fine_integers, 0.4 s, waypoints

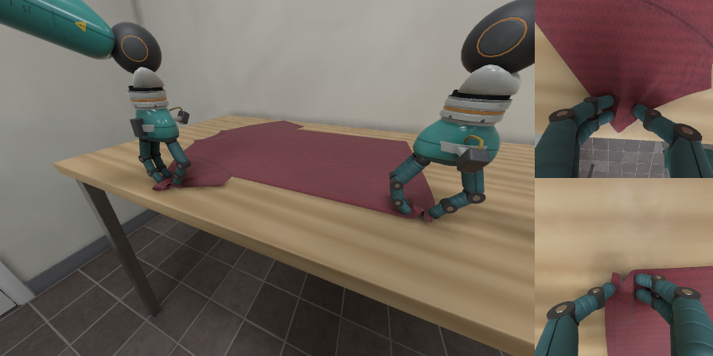R 540 -84 16, 1 1 -100, -1 100 1, 27, tips 0 -20 143, 12 24 145, -12 24 145. L 429 396 17, 0 1 -100, 1 -100 -1, 26, tips 0 22 143, 12 -22 145, -12 -22 145. Base. Head 26 29. Camera 187 40 217, 79 38 -48, 43 -90 0
54035,-8413,1588,-163,31266,222,2716,0,-2030,14272,1151,2377,14471,-1152,2415,14467,42946,39561,1662,-31304,-127,-7,2648,0,2172,14295,1152,-2214,14508,-1151,-2160,14516,0,0,0,4498,4982

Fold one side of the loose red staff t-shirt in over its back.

54004,-8257,1269,-161,31316,42,0,0,-767,14048,1151,951,14334,-1151,952,14327,42934,39515,1306,-31345,-110,23,0,0,819,13957,1151,-989,14274,-1151,-919,14290,21,-9,-2,4496,4981
